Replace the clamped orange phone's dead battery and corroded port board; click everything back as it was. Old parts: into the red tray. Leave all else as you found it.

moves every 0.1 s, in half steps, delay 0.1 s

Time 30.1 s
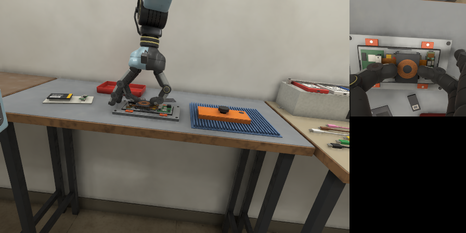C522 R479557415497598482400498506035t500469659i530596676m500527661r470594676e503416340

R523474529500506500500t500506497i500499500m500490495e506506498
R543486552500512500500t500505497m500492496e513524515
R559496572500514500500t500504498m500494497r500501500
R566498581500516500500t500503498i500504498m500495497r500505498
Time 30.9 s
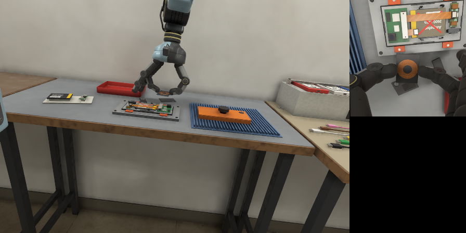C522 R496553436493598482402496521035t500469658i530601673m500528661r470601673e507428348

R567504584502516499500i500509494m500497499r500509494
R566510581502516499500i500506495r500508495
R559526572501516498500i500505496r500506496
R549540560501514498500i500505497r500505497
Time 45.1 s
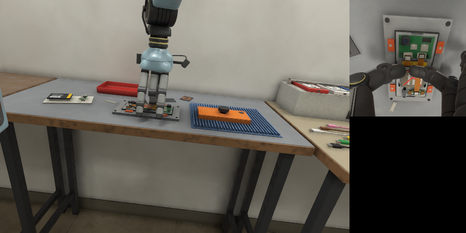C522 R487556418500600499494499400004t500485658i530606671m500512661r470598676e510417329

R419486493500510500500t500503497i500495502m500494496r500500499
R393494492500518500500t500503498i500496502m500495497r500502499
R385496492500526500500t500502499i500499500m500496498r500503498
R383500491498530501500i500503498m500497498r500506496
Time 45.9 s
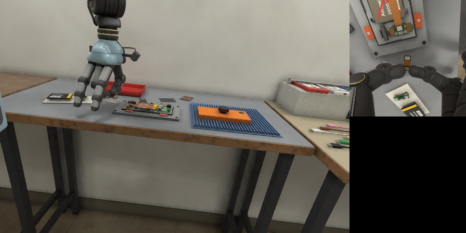C522 R447555414500600498464498407004t500484658i530608669m500512660r470608669e490405342

R463542496501506502500i500506496m500499499r500507495
R490536501i500504497r500505496
R500524506i500504497r500505496
R503512510500500500500
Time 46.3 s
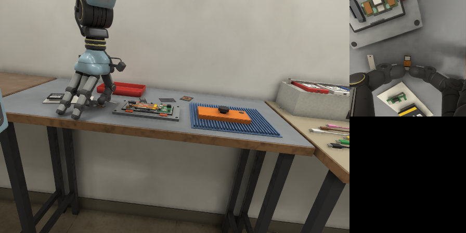C522 R441563414499600498459498409005t500484658i530616664m500512660r470613667e485408350

R502506508i500503498r500507494
Ri500502498
hold
Ri500502498r500503497
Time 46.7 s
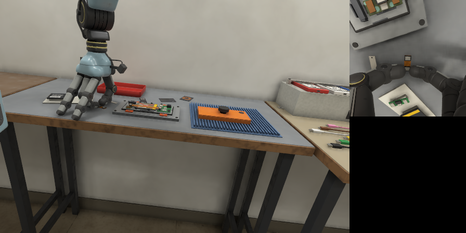C522 R441564415499600498459498409005t500484658i530619662m500512660r470618663e486410352

hold
hold
R500502500
R502504501
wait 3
R501502502i500502498m500499500r500501500
Ri500501500m500499500
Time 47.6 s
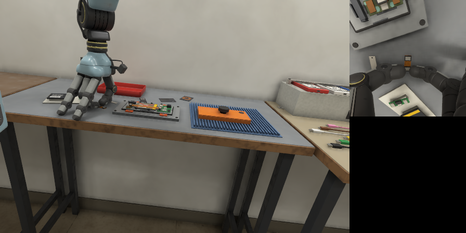C522 R441564415499600498460498409005t500484657i530618662m500513660r470618663e486410352

Rt500499500m500501500
R500500500r500499501
R500498500t500498500i500499501m500502500
R500492500500498500500t500497500i500497503m500502500
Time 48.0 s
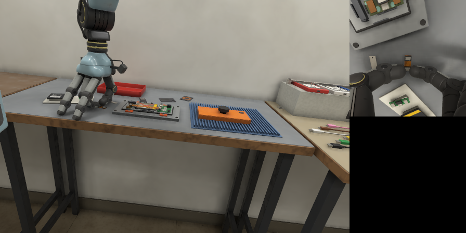C522 R441564415499600498459498409005t500484657i530619662m500513660r470618662e486410352

R502480499500488500500i500498502m500503500r500499500
R510466499500476500500i500502498m500503500r500502498
R528458496502458499500i500506495r500505496
R550456493502448499500i500506495r500505496
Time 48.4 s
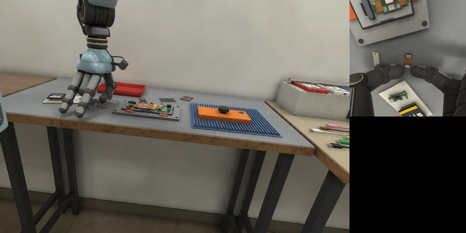C522 R442561415500600498467498406011t500482657i530617663m500516660r470615665e487408349

R581470491500460500500i500505496r500505496
R599486489500478500500t500499501i500504496r500505496
R601502489
R587508491500498500500r500505496e543518462
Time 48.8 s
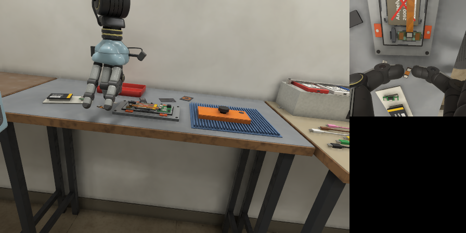C522 R456554414500600499493499400012t500481657i530622659m500517660r470620661e496408338

R553518495
R522524498
R502520499
R498512499
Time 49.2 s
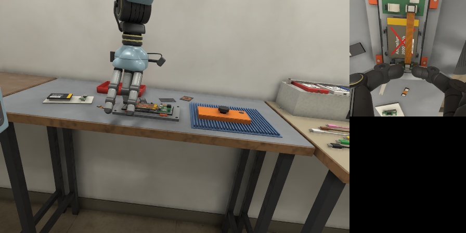C522 R468557413499600499495498400013t500481658i530624657m500517660r470624658e503412334

R500506500
hold
R500502500
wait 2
Rt500503500m500496500
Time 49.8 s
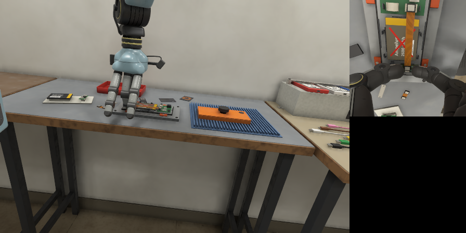C522 R468559413500600499494499400012t500481658i530624657m500517660r470624657e503412334

Rt500505500m500495500
Rm500495500
Rt500504501m500495500
Rt500499500m500498500
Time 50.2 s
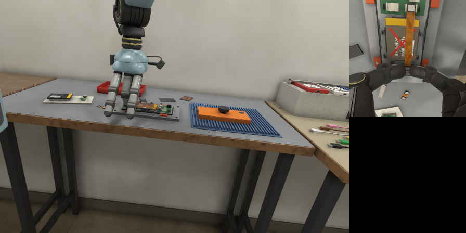C522 R468559413500600499494499400005t500485658i530624657m500513661r470624657e503412335

Rt500502498i500498502m500494496r500498502
Rt500506495i500494505m500488492r500494505
Rt500509494i500493506m500484490r500493506
R498498501i500492506r500493506
R498496501t500510494i500492506m500483490r500492506
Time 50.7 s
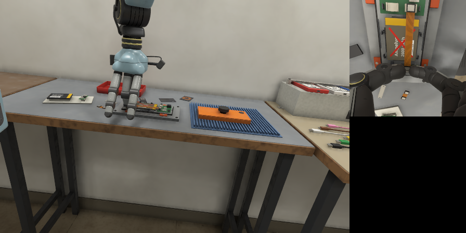C522 R468559412500600499494499400004t500484658i530621660m500512660r470621660e503412335

R498494501i500492506r500492506
R498492501i500492505r500492506
Ri500492505r500492505
R500496500i500492505r500495503
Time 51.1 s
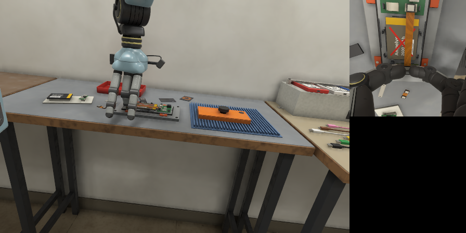C522 R468558413500600499494499400004t500484658i530611668m500512661r470611668e502412334

Ri500492505
R502496499i500492505r500496502
hold
R500496500i500496502r500495503
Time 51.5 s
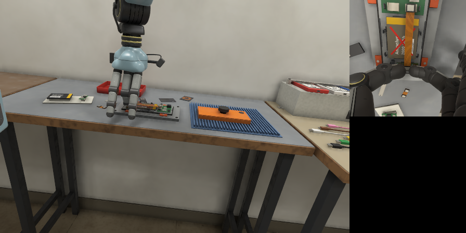C522 R468558413500600499494499400004t500484658i530602673m500512661r470606671e502411334

Rr500495502
hold
hold
R500486500t500509495i500498500m500485491r500496502
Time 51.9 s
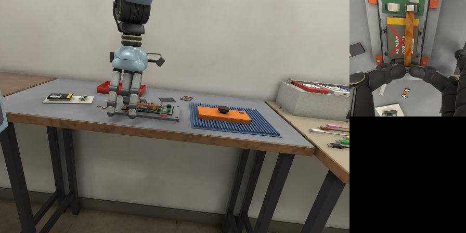C522 R468557413500600499494499400004t500484658i530597676m500512661r470598675e502411334

R495474497t500507496m500488493r500496502
R472472483t500505497i500498501m500491495
R444480467t500504498m500493496
R421490452t500503498m500494496
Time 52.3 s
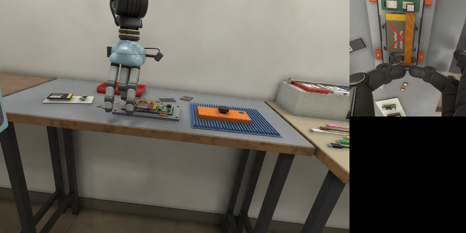C522 R465553411500600499494499400004t500484658i530595676m500512661r470595676e501408332

R413496447498500501500i500502499m500495497r500502499
R410504443t500502499i500506497m500496498r500505497
R411512447i500509495r500508496
R423526452i500509495m500497498r500510495e469492530
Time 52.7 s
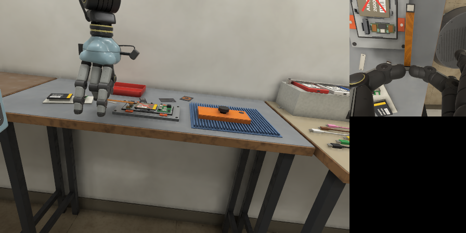C522 R448553400500600498494498400004t500484658i530598675m500512661r470597675e492401332

R439542462i500509495r500509495
R464546477i500508496r500508495
R485540492i500507496r500506496
R499528502r500505497
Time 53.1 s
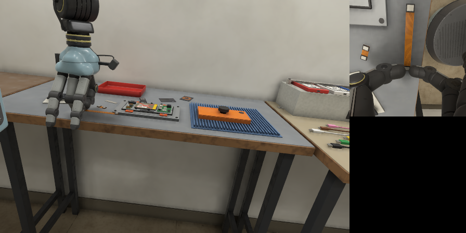C522 R437560393500600498494498400004t500484658i530609669m500512660r470608669e486401339

R502518506i500503498m500498499r500504497
R500508508i500503498r500503498
R500504506r500503498
Rt500501499i500502498
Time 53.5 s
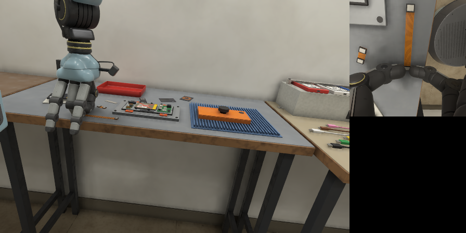C522 R437564394500600498494498400004t500484658i530613666m500512660r470613666e487404343

hold
R500500500
hold
hold
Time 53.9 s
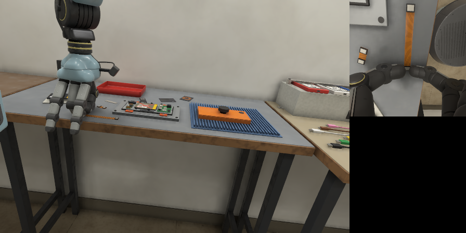C522 R437564394500600498494498400005t500484658i530614665m500512661r470615665e487404344

R501502502
hold
R499502502
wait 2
R500502500
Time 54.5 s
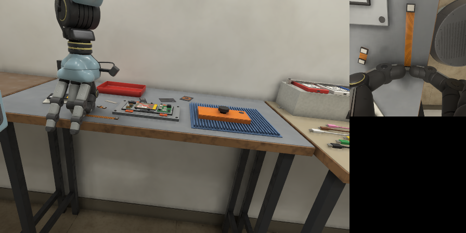C522 R437564395500600498494498400005t500484657i530615665m500512660r470615665e487404344

hold
Rm500499499
R500500500t500500501m500499500
Rt500499500m500501500
hold
R500498500t500498500m500502500
R500494500t500498500m500502500
R502484499t500494500i500503498m500506500r500503498
R502470501t500491500i500506495m500509500r500506495
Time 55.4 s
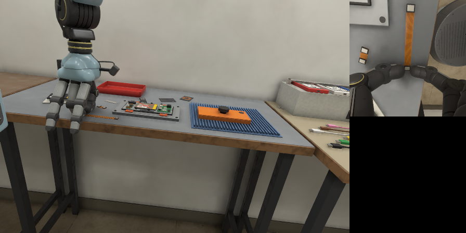C522 R437564395500600498494498400008t500483658i530615665m500514660r470615665e487404344

R514452506t500489501i500508494m500511500r500507494
R534434517t500488502i500507495m500512500r500506495
R560436528t500488501m500512500r500505496
R585456539t500489502i500501499m500511501
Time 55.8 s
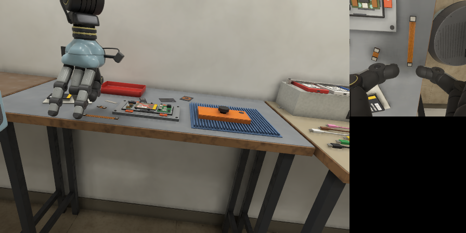C522 R442553397500600498494498400032t500471659i530624658m500527660r470622659e487400336

R602480547502500499500t500493500i500501499m500507501e550522464
R608494549
R606502548i500503497
R605508550
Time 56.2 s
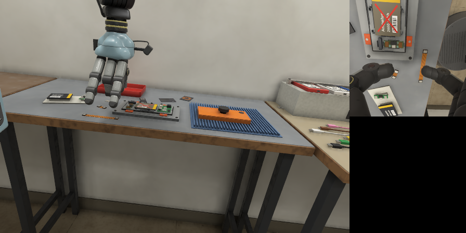C522 R459549405500600499494499400048t500463659i530622659m500535661r470625657e496403328

R592522544t500500501
R572542531i500504497
R543548519
R519542509i500502498
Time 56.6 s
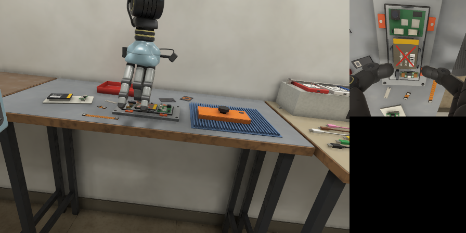C522 R477553414499600498494498400049t500463659i530622659m500535661r470625657e505411329

R502526501
R498516499
R498508501502500499500
hold
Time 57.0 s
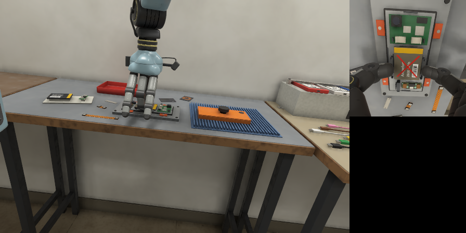C522 R479559415500600499494499400049t500463660i530625657m500535661r470624657e507415332

hold
Rt500501499m500498499
Rt500504499m500495499
hold
Rt500504499
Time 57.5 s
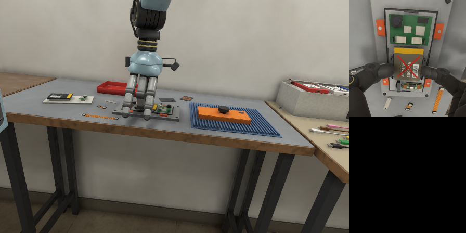C522 R479560415500600500494500400045t500465659i530625657m500533661r470624657e507415332

Rt500498500m500495500
Rt500499500i500499501m500497499r500499501
Rt500501499i500494505m500494497r500495505
Ri500493506r500493506
Ri500492506m500494497r500493506
